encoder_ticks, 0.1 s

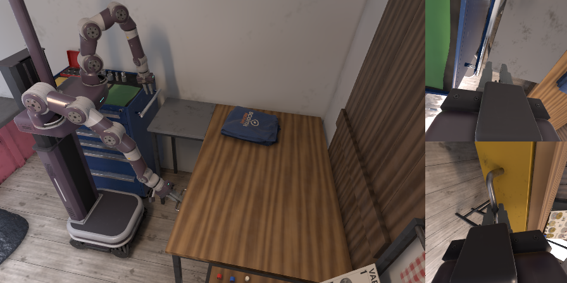R joints -6 107 16 41 9 -34 -93, 607 -147 725, 77 0 -64, 64 0 77, 12. L joints 47 12 44 113 112 -2 -60, 259 417 1011, 8 14 -99, 98 16 10, 20. Torso joints 856. Base. Camera 912 -1004 1865, -13 76 -64, 98 19 3
1975,3264,2226,2515,2149,1663,986,12,2586,2189,2552,3337,3325,2020,1366,20,856,0,0,2048

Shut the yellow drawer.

1973,3271,2220,2508,2147,1672,993,0,2588,2189,2552,3338,3325,2021,1365,20,856,0,0,2048
